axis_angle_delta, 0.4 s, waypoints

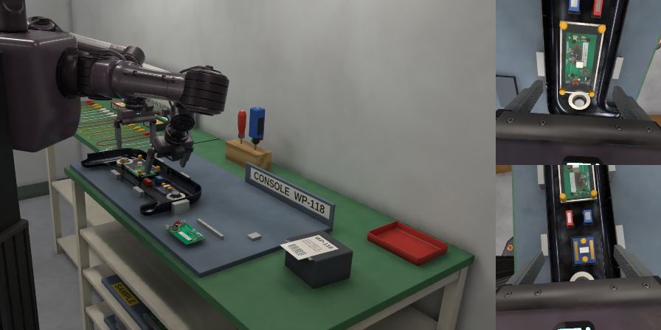R 336 -272 107, 30 40 -87, 80 -60 0, 110. L 473 -99 121, 0 0 -100, -80 60 0, 110. Base. Camera -1026 -920 664, 90 26 -34, 29 -96 4

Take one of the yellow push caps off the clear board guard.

right position: 0.1 0.0 -0.2; rotation: 0.61 0.79 0.00 0.1; gripper: 7.0
left position: 4.3 1.2 -3.0; rotation: -0.16 -0.99 0.07 0.2; gripper: 7.0
base: 0.0 0.0 0.0
